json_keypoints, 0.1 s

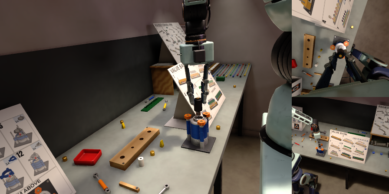R 290 -229 182, 0 0 -100, -88 -48 0, 27. Base. Camera 112 389 411, 50 -80 -31, -86 -49 -12
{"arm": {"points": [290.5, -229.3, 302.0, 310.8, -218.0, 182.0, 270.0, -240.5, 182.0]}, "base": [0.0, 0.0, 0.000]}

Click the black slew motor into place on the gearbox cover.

{"arm": {"points": [290.5, -229.0, 297.0, 299.2, -224.4, 177.0, 281.7, -234.0, 177.0]}, "base": [-0.2, 0.0, 0.000]}
